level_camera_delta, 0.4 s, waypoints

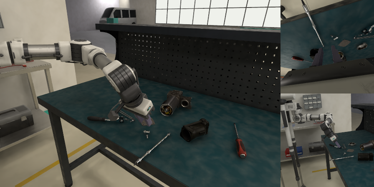R 20 358 576, 32 87 38, -77 0 64, 28. Camera 478, 0 40 92, 100 -1 0

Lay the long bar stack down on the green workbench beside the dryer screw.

R497494500500500500500
